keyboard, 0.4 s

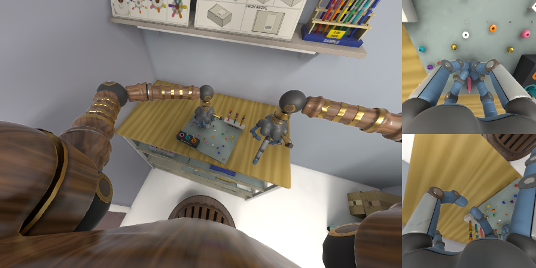R 327 628 357, 0 100 0, -87 0 49, 17, tips 0 -18 163, 144 0 159, 0 18 163, -144 0 160. L 24 749 549, 0 100 1, 26 1 -97, 5, tips 0 12 178, 13 0 178, 0 -12 178, -13 0 178. Base. Camera 1619, 0 84 54, 100 0 0

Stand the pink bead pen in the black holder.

R> x1 L> r14 x5
